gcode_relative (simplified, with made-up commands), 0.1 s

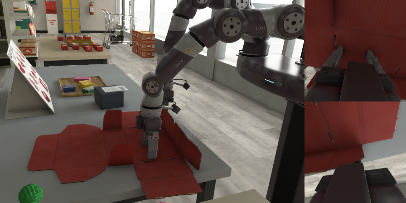R 443 -172 23, -1 1 -100, -1 -100 -1, 0. L 563 70 15, 1 0 -100, -2 -100 0, 76. Base. Camera 762 842 472, -24 -91 -34, -97 24 4

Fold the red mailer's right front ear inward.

T1 G91 G1 X15.2 Y4.0 Z1.3 A2.2 B-0.3 C-0.1 S0.0
T2 G91 G1 X0.0 Y0.0 Z0.0 A0.0 B0.0 C0.0 S76.4
